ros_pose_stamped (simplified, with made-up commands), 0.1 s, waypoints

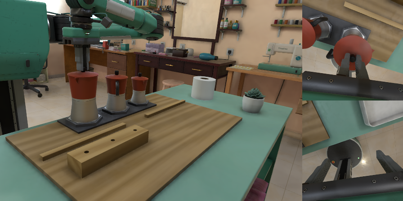R 380 -197 267, 1 0 -100, 0 -100 0, 110. L 428 168 212, 0 0 -100, 31 -95 0, 14. Base. Camera 1099 -144 337, -69 65 -31, 67 74 6
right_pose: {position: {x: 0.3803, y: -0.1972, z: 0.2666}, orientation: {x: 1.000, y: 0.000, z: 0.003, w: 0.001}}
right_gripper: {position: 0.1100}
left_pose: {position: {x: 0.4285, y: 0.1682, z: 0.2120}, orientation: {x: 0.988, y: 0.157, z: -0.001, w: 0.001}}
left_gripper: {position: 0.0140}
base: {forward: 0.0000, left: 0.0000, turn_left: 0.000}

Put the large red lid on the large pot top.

right_pose: {position: {x: 0.3804, y: -0.1970, z: 0.2665}, orientation: {x: 1.000, y: -0.001, z: -0.001, w: 0.000}}
left_pose: {position: {x: 0.4287, y: 0.1683, z: 0.2110}, orientation: {x: 0.988, y: 0.156, z: 0.000, w: 0.000}}
left_gripper: {position: 0.0101}
